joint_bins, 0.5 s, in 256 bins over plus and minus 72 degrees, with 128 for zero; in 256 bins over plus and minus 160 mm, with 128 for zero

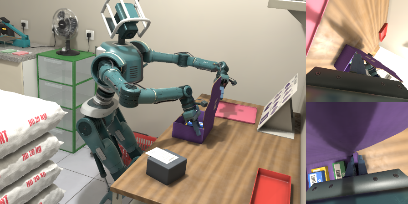R joints 83 52 -89 106 -121 74 -115, 542 -240 899, 46 -5 -88, -11 -99 0, 9. L joints 83 36 -79 69 -56 62 -139, 602 90 986, 13 -78 -61, 27 -57 78, 0. Torso joints 351. Base. Camera 690 -1715 1569, -24 91 -34, 96 28 8

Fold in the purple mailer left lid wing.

130 128 126 128 129 127 129 0 127 123 124 133 130 117 134 3 128 128 128 128
